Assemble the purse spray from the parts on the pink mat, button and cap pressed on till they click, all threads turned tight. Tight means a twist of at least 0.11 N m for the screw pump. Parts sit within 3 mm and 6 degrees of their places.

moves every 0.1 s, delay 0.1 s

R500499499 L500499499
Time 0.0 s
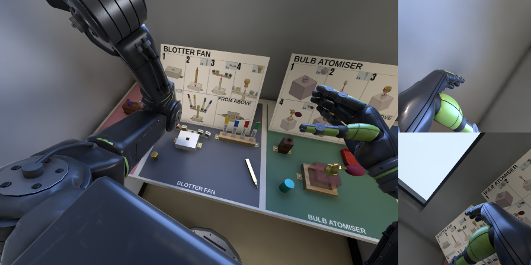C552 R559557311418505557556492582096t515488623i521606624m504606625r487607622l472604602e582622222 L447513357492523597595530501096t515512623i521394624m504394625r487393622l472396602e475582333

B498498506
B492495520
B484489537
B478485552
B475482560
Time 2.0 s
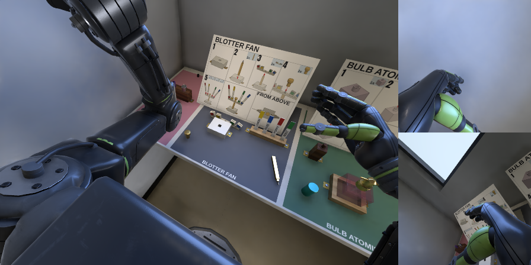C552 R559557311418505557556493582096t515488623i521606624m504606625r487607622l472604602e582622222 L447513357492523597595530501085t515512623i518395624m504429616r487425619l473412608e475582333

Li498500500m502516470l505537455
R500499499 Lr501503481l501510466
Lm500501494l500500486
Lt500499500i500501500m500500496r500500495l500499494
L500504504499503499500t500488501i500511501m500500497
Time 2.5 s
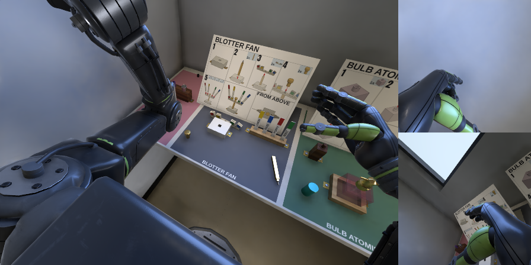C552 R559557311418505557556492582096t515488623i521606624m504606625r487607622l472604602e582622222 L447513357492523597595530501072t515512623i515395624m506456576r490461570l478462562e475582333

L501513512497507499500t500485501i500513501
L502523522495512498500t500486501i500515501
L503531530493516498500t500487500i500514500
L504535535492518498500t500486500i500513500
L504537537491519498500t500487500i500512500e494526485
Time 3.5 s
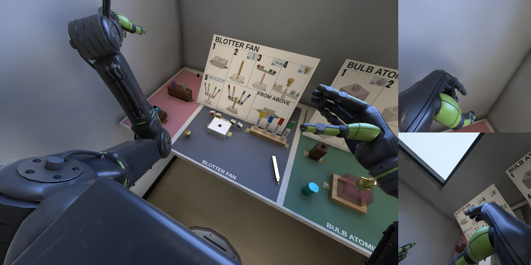C552 R559556311418505557556493582096t515488623i521606624m504606625r487607622l472604602e582621222 L454548387544546577580518443022t515479625i516428625m506456574r490460566l479461560e467603321

L508548523491520503500t501486497i501515497m500500497r500500498l501499498e479517484
L508549523491520503500t500495499i500505499m500500499r500499499l500500499e482513487
L508548525491520504500t499503501i499495501m500500501r500499500l500500501
L509547527492520505500t499507502r500500501l500500501
L508547528493520505500
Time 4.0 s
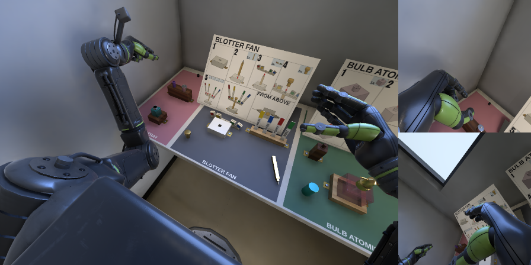C552 R559556311418505557556492582096t515488623i521606624m504606625r487607622l472604602e582621222 L459575400565560547553510416015t515474624i515433625m506456573r490460565l479461559e457610314

L508547530493520506500
L508545532493519507500
L509544531494519507500
L508544530494519507500
L506538521496514506500
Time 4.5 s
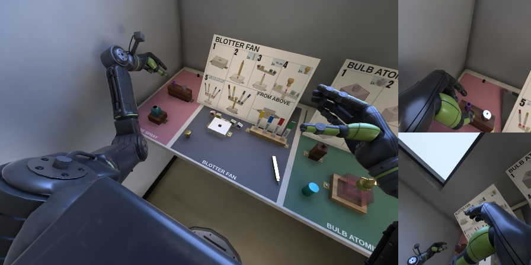C552 R559556311418505557556492582096t515488623i521606624m504606625r487607622l472604602e582621222 L463601415569571514519501402019t515477625i515430625m506456574r490460566l479461559e448606318

L503529510499506503500
L502518503
hold
hold
hold
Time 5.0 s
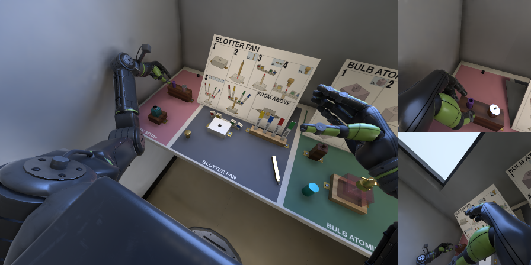C552 R559556311418505557556492582096t515488623i521606624m504606625r487607622l472604602e582621222 L464612419568573507510500401019t515477625i515430625m506456574r490460566l479461559e446602322

L500499499
hold
hold
L501497498
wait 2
L501499499
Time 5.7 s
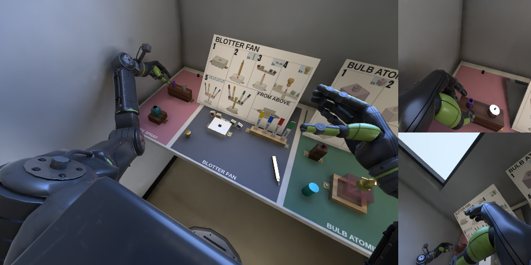C552 R559556311418505557556492582096t515488623i521606624m504606625r487607622l472604602e582621222 L464612419568573507510500401019t515477625i515430625m506456574r490460566l479461559e446602321

L506504504
L510509508500501500500
L509513507
L505512504
L502507500
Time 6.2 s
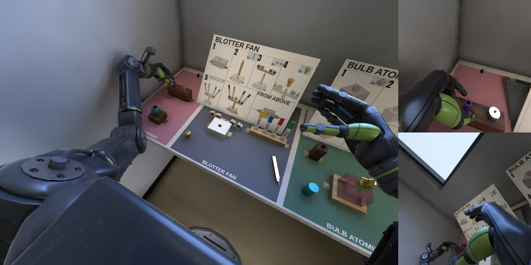C552 R559557311418505557556493582096t515488623i521606624m504606625r487607622l472604602e582621222 L468617422568573506509499400019t515477625i515430625m506456574r490460566l479461559e448601323

L501502498
hold
Lt500492500i500505500
hold
L500498499t500493500i500505500
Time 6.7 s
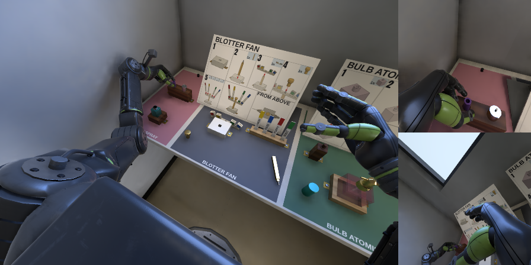C552 R559556311418505557556492582096t515488623i521606624m504606625r487607622l472604602e582621222 L468618422568573506509500400014t515473625i515432625m506456574r490460566l479461559e448602322

Lt500494500i500505500
Lt500495500i500505500
Lt500495500i500505500
Li500505500
Lt501495498i501504498
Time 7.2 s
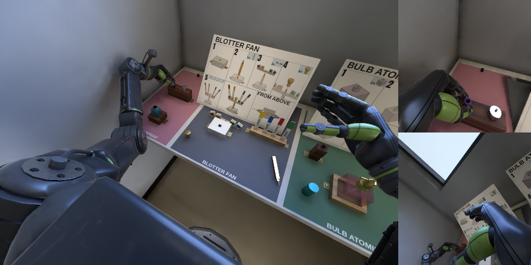C552 R559556311418505557556492582096t515488623i521606624m504606625r487607622l472604602e582621222 L468618422568573506510500400004t515466625i515438626m506456574r490460566l479461559e448602322

Lt501492497i501507497m500500497r500500497l500500497
hold
Lt500491497i501508498m500500497r500500497l501500497
Lt500492498m500500497r500500497l501499498
Lm500500497r500500497l501499498
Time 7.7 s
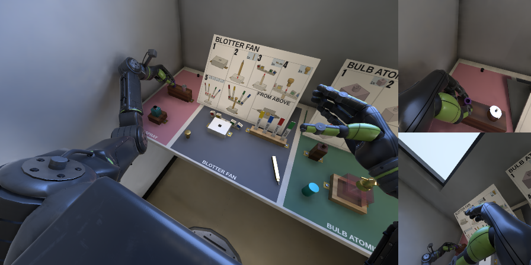C552 R559556311418505557556492582096t515488623i521606624m504606625r487607622l472604602e582621222 L468618422568573506510500400002t515464624i515439625m506456571r490460563l479461556e448602322

hold
Lt501492498m500500497r500499497l500500498
L501496499
L500487499
L500477498m500500498r499499499l500499499
L500469498
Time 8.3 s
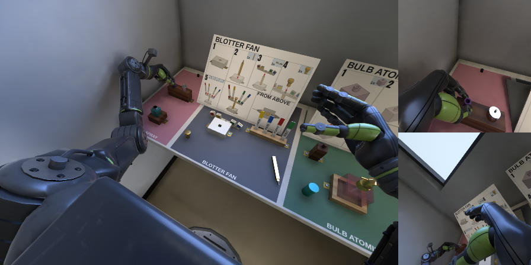C552 R559556311418505557556492582096t515488623i521606624m504606625r487607622l472604602e582621222 L468616422568573506509500400002t514465625i515439625m506456566r491459558l479460553e448601323

L500465496501499500500
L495467487501497500500
L489474476500495500500e499511490
L484481464500492500500
L481487455500490500500
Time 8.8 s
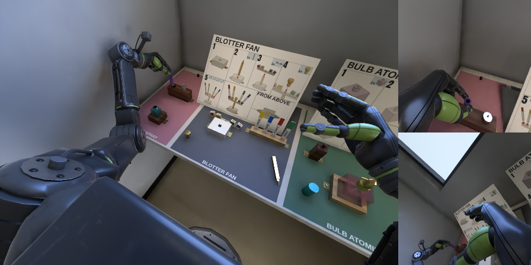C552 R559557311418505557556492582096t515488623i521606624m504606625r487607622l472604602e582621222 L465601417567574510514501401002t514465625i515439625m506456565r490459558l478459553e447601322

L479490452500489500500
L479490452499489499500
L479491453499490499500
L481492458500491500500
L486499469500494500500
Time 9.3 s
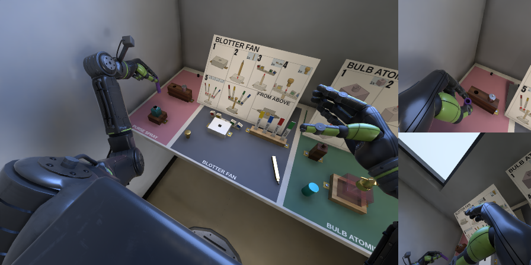C552 R559557311418505557556492582096t515488623i521606624m504606625r487607622l472604602e582622222 L454595394564573523533501406002t514465625i515439625m506456565r490459558l478459553e445614308

L492506481499497500500
L497506491499499500500
hold
hold
hold
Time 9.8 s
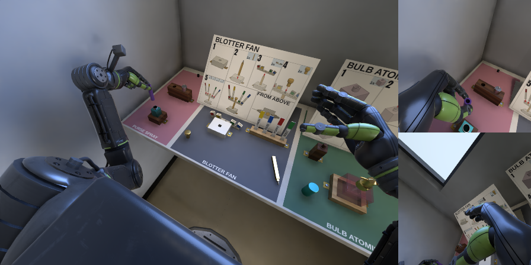C552 R559557311418505557556492582096t515488623i521606624m504606625r487607622l472604602e582621222 L450596386562573527539500408002t514465625i515439625m506456565r490459558l478459553e445618302

L505501489499500501500
L508504480498500502500t502492498i501507498r500499499
L508507481498500502500
L505508488499500502500
L503506495
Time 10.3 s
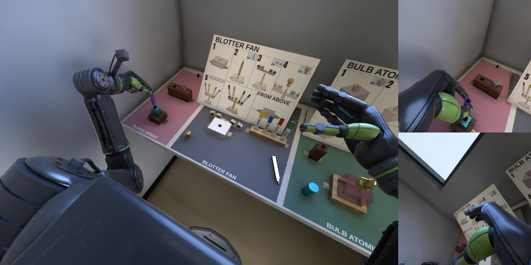C552 R559557311418505557556492582096t515488623i521606624m504606625r487607622l472604602e582622222 L452599380561575525539499408002t515465625i515439625m506456565r490458557l478459552e445620298

L500503499
L499501501
L499501501
L500502500
L500503499e505501498
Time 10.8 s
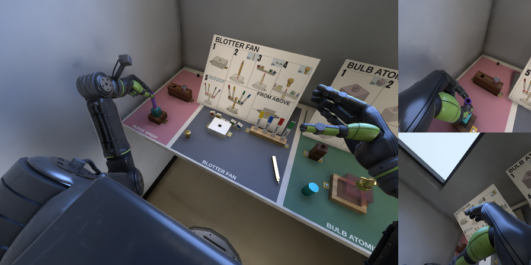C552 R559557311418505557556492582096t515488623i521606624m504606625r487607622l472604602e582622222 L453601380560576525539499408002t515465625i515439625m506456565r490458557l478459552e446621296

hold
hold
L501499498
hold
L500500499
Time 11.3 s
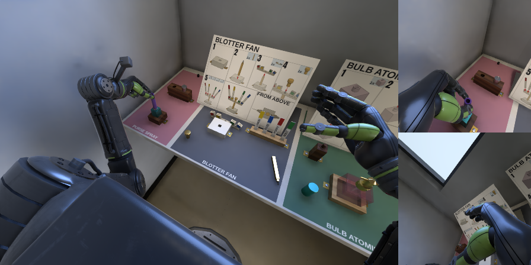C552 R559557311418505557556492582096t515488623i521606624m504606625r487607622l472604602e582622222 L453603380560576525539499408002t515465625i515439625m506456565r490458557l478459552e447622295

L500507499
L500516499
L501521499
L501523499e496507482
L500522499e488506481
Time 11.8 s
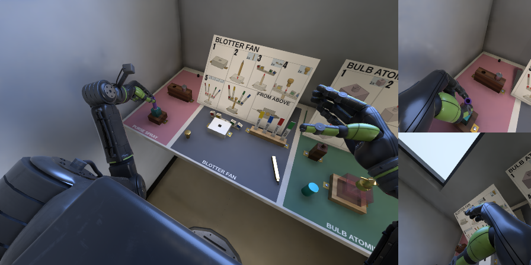C552 R559557311418505557556492582096t515488623i521606624m504606625r487607622l472604602e582622222 L453609380560576525539499408002t515465625i515439625m506456565r490458557l478459552e448624291

L500518499e491504485
L500509499
hold
hold
hold
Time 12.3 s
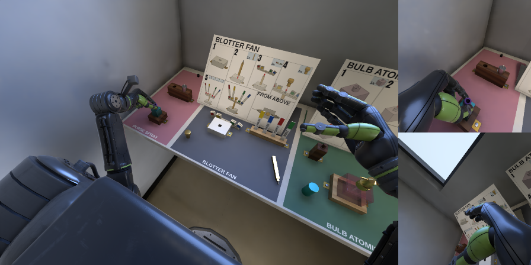C552 R559557311418505557556492582096t515488623i521606624m504606625r487607622l472604602e582621222 L453617380560576525540499408002t515465625i515439625m506456565r490458557l478459552e445625285

Lt500498499i501500500m500501503
Lt499514502i501484503m499501521r500500501
Lt500529502i504469502m498482548r500500503l501500502
Lt500543499i504469500m498449554r500501504l501502503
Lt501533496i506474496m500440535r500502507l501502506
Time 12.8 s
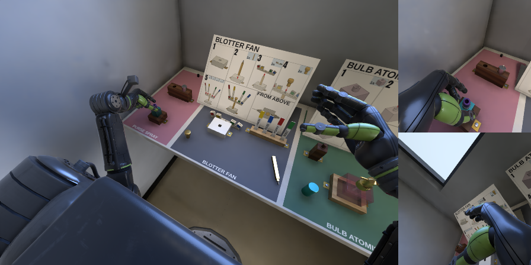C552 R559557311418505557556492582096t515488623i521606624m504606625r487607622l472604602e582621222 L453616380560576525540499408038t515485627i518415628m505450603r490458559l479459554e445625285

Lt500519496i505485497m502458511
Lt500507498i503491498m502481500r500501504l500500504
L500499499
Lr500500501
L500497499t500494501i500505501m500506500
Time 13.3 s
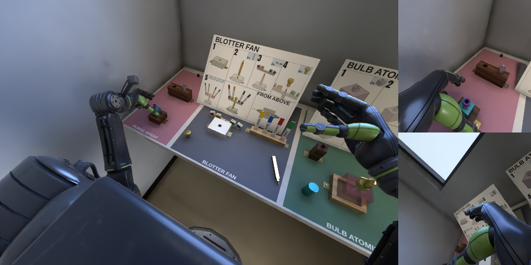C552 R559557311418505557556492582096t515488623i521606624m504606625r487607622l472604602e582621222 L453616380560576525540499408096t515512623i523394624m506395625r490460566l479461560e445625285

L501488500t500489501i500512501m500512500
L505479503499501502500t500485501i500511500m500512500
L518480515497507509500t500488500i500507499m500512500
L531485528494513517500t500488500i501509499m500512500
L539489536494515522500t500487500i501512500m500512500
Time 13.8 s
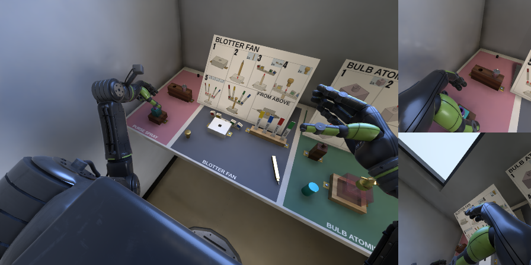C552 R559556311418505557556492582096t515488623i521606624m504606625r487607622l472604602e582622223 L458610384554582519533499406071t515495624i523408625m506411625r490460566l479461560e444623293

L541491537495516524500t500488500i500512500m500512500
L542492536496516524500t500496500i500506500m500505500
L541491536498515523500t500498500i500505500m500505500
L540493534500515523500t500498500i500504500
L536497530501515521500t500499500i500501500m500501500l500500499
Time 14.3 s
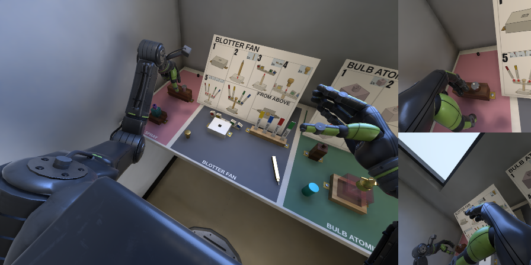C552 R559557311418505557556493582096t515488623i521606624m504606625r487607622l472604602e582621222 L478607403517598500505499400046t515484624i524423625m506424625r490460566l479461560e446605319

L526505520501510514500t500494499i500503499m500504499r500499498l500500498
L514513509502504506500t500498500i500501500m500501500r500500499l500500499
L505511501t500495499i500504500m500503499r500500498l500500499
Lt500501500i500500501m500498500r500500501l500500501
hold
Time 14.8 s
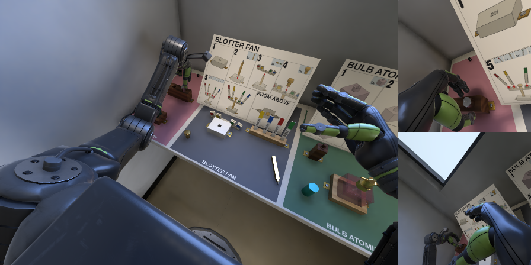C552 R559557311418505557556492582096t515488623i521606624m504606625r487607622l472604602e582622222 L486611411499600500493500400037t515479624i524427625m506427625r490460565l479461558e453597326

L501499499
hold
hold
L496503504
L493508509500501500500
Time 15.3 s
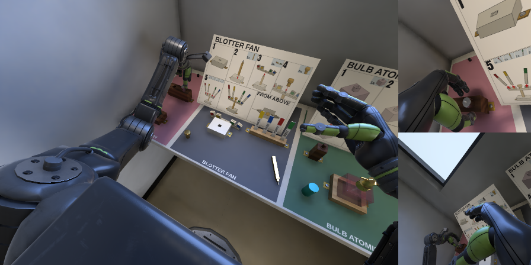C552 R559557311418505557556493582096t515488623i521606624m504606625r487607622l472604602e582621222 L486611411500600500493500400040t515481624i524425626m506425625r490460566l479461560e453597326

L493511509
L495512506
L497512503500500500500
L498511500
L500506499
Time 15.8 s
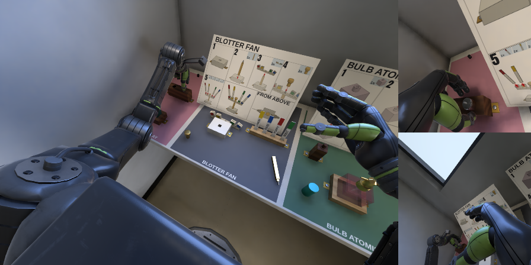C552 R559557311418505557556492582096t515488623i521606624m504606625r487607622l472604602e582621222 L483618415500600500493500400041t515481624i524425626m506425625r490460566l479461560e452597326

hold
hold
Lt500496500i500507499m500504500
hold
Lt500496500i500506499m500504500
Lt500497500i500504500m500504500
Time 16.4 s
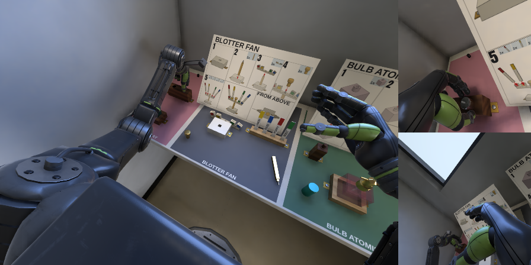C552 R559557311418505557556492582096t515488623i521606624m504606625r487607622l472604602e582621222 L483619415500600500493500400032t515477624i524432625m506428625r490460566l479461560e452598326

Lt500497500i500503500m500504500
Lt500497500i500504500m500504500
Lt500497500i500504500m500504500
Lt499497500i500504500m500504500
Lt499497500i500504500m500504500
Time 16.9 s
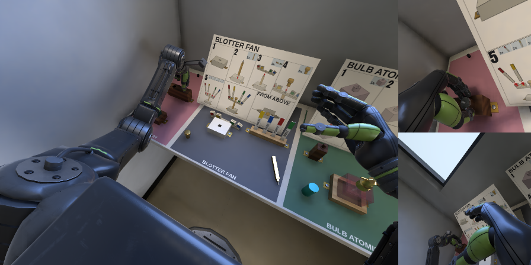C552 R559557311418505557556492582096t515488623i521606624m504606625r487607622l472604602e582621222 L483619415500600500492500400022t516473624i524437625m506435625r490460566l479461560e452598326

Lt500496500i500504500m500504500
Lt500501500i500504500m500499500
Li500504500m500499500
Lt500495499i499501500m500503499
Lt501489498i499501499m500505499r500500497l500500498
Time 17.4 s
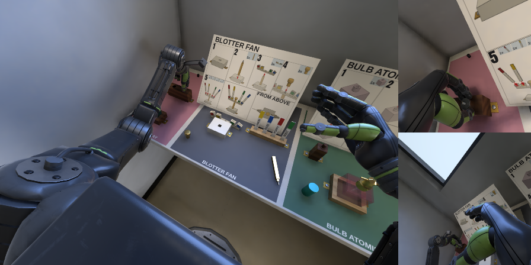C552 R559557311418505557556492582096t515488623i521606624m504606625r487607622l472604602e582621222 L483619415500600500492500400020t515473624i524442626m506436625r490460566l479461560e452598326

Lt501492498i499500499m500503499l501500497
Lt501493499i500502499m500503499r500500497
Lt500493498i499504499m500505498r500500497l501499498
Lt500492498r500500497l500500498
Lm500506498r500500497l500500498
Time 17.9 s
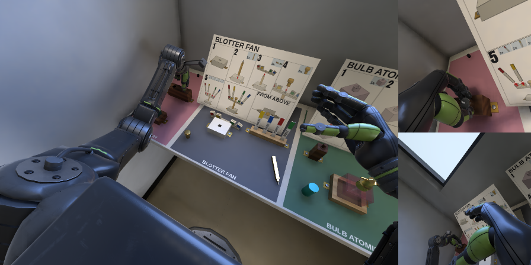C552 R559557311418505557556492582096t515488623i521606624m504606625r487607622l472604602e582621222 L483619415500600500493500400017t515471624i524441625m506437625r490460562l479460556e452598326

L500496499r500500497l500500498
L500487498l500499498
L500476498t500491498r500499498l500499498
L499467498
L497464495500499500500r500499498l500499498
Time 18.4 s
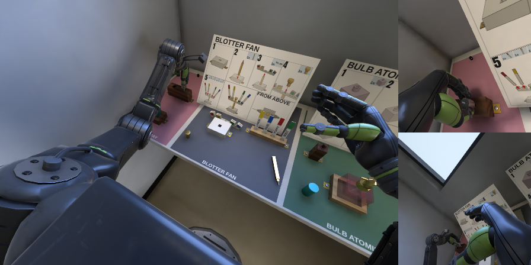C552 R559557311418505557556492582096t515488623i521606624m504606625r487607622l472604602e582621222 L483613415500600500492500400016t515471624i523441625m506437625r490459558l479459553e453596327

L489469485500496500500
L479476474500492500500
L471483465499490500500i500504499r499499499
L467486460499489500500t500489497i500505498
L465487459499488500500t500488497m499507497r499498500
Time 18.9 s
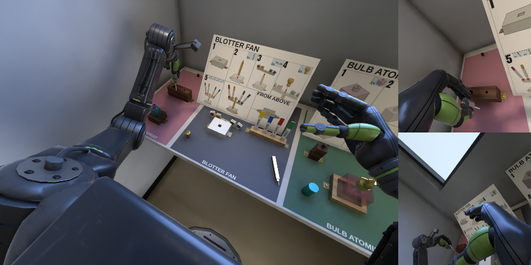C552 R559557311418505557556492582096t515488623i521606624m504606625r487607622l472604602e582622222 L473600403500600500504500400016t515470624i524441625m506437625r490458556l478458551e448596326

L466488460499488500500r500499500
L468489462499488500500i499504499
L471491465499489500500e470502489
L477497472499492501500e461496489
L484504481499495501500e470498489
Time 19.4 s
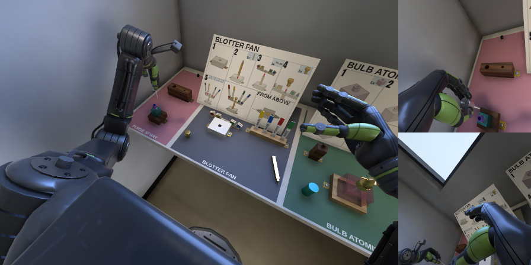C552 R559557311418505557556492582096t515488623i521606624m504606625r487607622l472604602e582621222 L457594384500600500524500403015t515470624i524442625m506437625r490457556l478458551e435602319

L493505490
L498502496
hold
hold
L503507499501500501500
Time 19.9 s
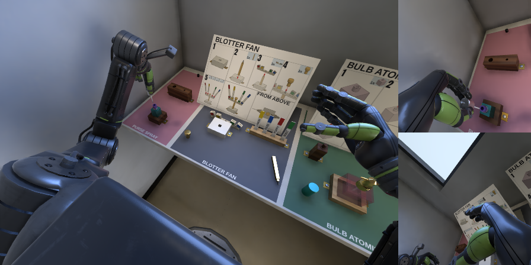C552 R559557311418505557556493582096t515488623i521606624m504606625r487607622l472604602e582621222 L454596381500600499527499404015t515470624i524442625m506437625r490457556l478458551e427602316

L505516499502500502500
L504522499
L501523499
L500522499
L501519498
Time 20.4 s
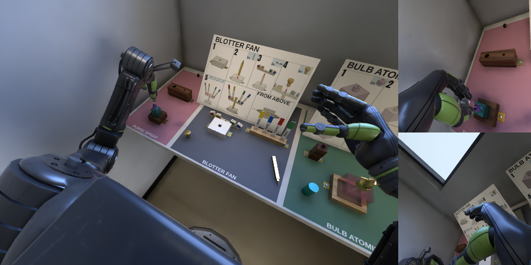C552 R559557311418505557556492582096t515488623i521606624m504606625r487607622l472604602e582621222 L455606381498600501527501404015t515470624i524442625m506437625r490457556l478458551e427606311

L501511498
hold
hold
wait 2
L500503499
L499507499
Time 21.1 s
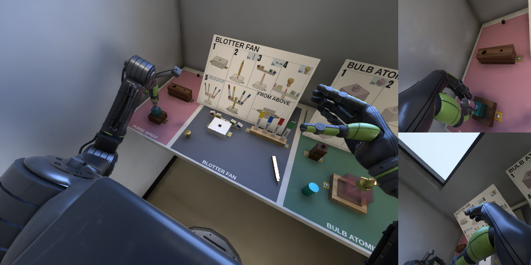C552 R559557311418505557556492582096t515488623i521606624m504606625r487607622l472604602e582621222 L455611381498600501527501404015t515470624i524442625m506437625r490457556l478458551e426608308

L500509499
L500508499
hold
L500500498
hold
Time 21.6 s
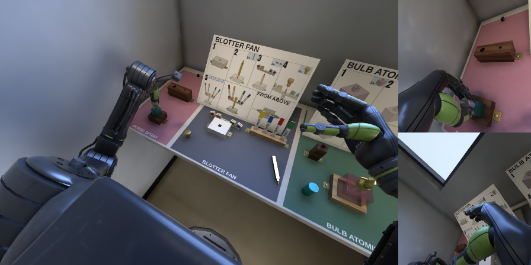C552 R559556311418505557556492582096t515488623i521606624m504606625r487607622l472604602e582621222 L455615381498600501527501404015t515470624i524443625m506437625r490457556l478458551e426610306

hold
L501500499500510500500t500487496m500508497
L501501499500521500500t500486496i499504499m500509497
L500501498499533500500
L500502497499541500500
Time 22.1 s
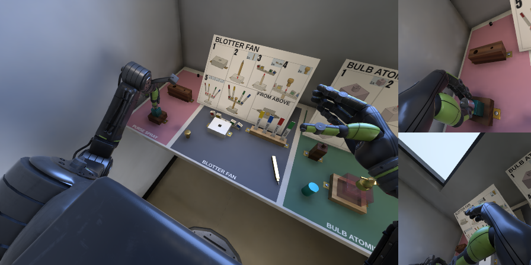C552 R559557311418505557556492582096t515488623i521606624m504606625r487607622l472604602e582622222 L455615381498600501507501400014t515470624i524443625m505437625r490457556l478458551e423609305

L500502497500537499500
L500502498500528499500t500489497i499503499m500507498
L500502499500516500500t500496499i500501499m500502499
Lt500501500i500499500m500499500
Lt500503500i500497500m500497500
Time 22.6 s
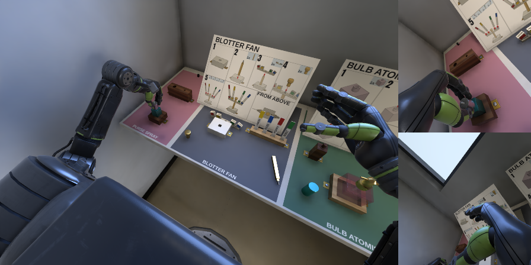C552 R559556311418505557556492582096t515488623i521606624m504606625r487607622l472604602e582622223 L455614381499600503459502409016t515471624i524443625m505437625r490457556l478458551e413605302

L501501499t500505500i500495500m500495500
Lt500509500i500486500m500491500r500502503l501502502
Lt500507500i500488500m501494500r500502506l501502505
Lt500502500r500500505l500501504
Lr500500503l500501503
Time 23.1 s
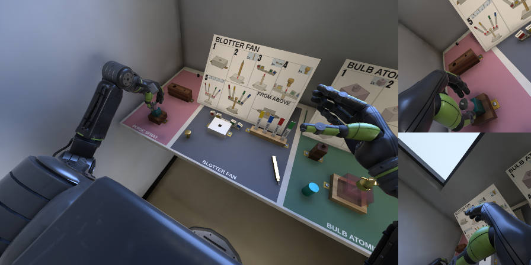C552 R559556311418505557556492582096t515488623i521606624m504606625r487607622l472604602e582621222 L455615380499600502459502409036t515480624i524429625m506428625r490459560l479460555e413605301

Lr500500502l500500502
Li500500501r500500502
Lr500500502l500500502
Lr500500502
L500498499499498500500l500500502
L500498499498491499500r500501501l501500501
L500498500497481498500r500501501l501500501
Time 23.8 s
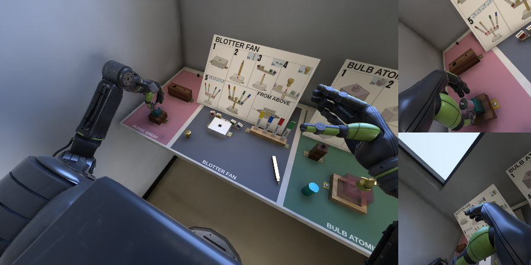C552 R559556311418505557556492582096t515488623i521606624m504606625r487607622l472604602e582621222 L455615380499600501462501408035t515478624i524428626m506428625r490459565l478461559e414605301

L499498500496470497500r500501501
L499498500495461497500
L499498500494457498500
L499497500494457499500
L499497500495465499500
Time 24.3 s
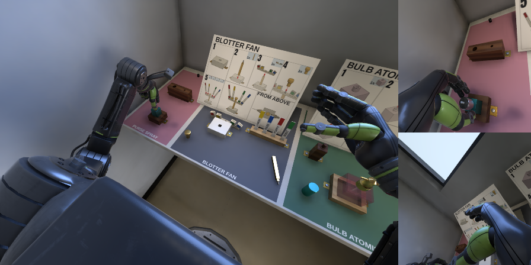C552 R559557311418505557556492582096t515488623i521606624m504606625r487607622l472604602e582621222 L455615381507600493524491403035t515478624i524428626m506428625r490460566l479461560e422608306

L499498499497473500500
L499498499497478501500e504491512
L500498499497480501500
L499499499497479501500
L497500498497479501500t500496500i500506500m500505500
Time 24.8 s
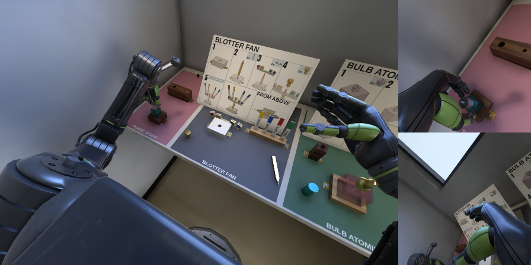C552 R559557311418505557556492582096t515488623i521606624m504606625r487607622l472604602e582622222 L455615381511599490565486425035t515478624i524428626m506428625r490460566l479461560e425603314

L496499498498486500500t500495500e481467513
L499499499499494500500i500507499m500505500e493487505
Lt500496500i500507499m500505500
Lt500496500i500506500m500505500
Lt499496500m500505500
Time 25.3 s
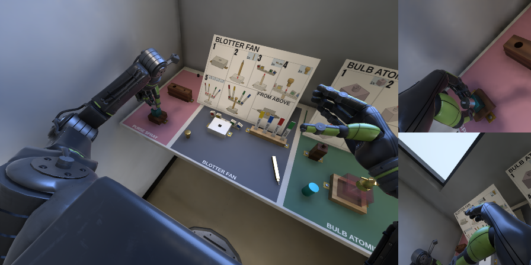C552 R559557311418505557556493582096t515488623i521606624m504606625r487607622l472604602e582622222 L454615381512599490577484438021t516473624i524438625m506436625r490460566l479461560e415588320

Lt499500500i499500500m500501500
Lt500494499i499502499m500502499r500500499l500500499
Lt501488497i499505498m500505498r500500497l500500497
Lt502484495i499508497m499507496
L501498498500502500500m499507497r500500497l501500497
L501498499500510500500t501485496i499509498m500508497r500500497e488491497
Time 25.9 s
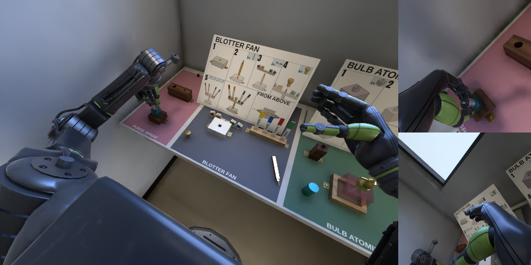C552 R559557311418505557556492582096t515488623i521606624m504606625r487607622l472604602e582622222 L454615381512599490577484438017t516470624i523439625m506437625r490460563l479461557e415588320

L500499499500521500500l501499498
L500500499500536499500r500500497l500500498e471480488
L501500498499547499500l500500498
L501500498499552500500t501484495i498507497r500499497l500500498e471480483
L502501498498554500500
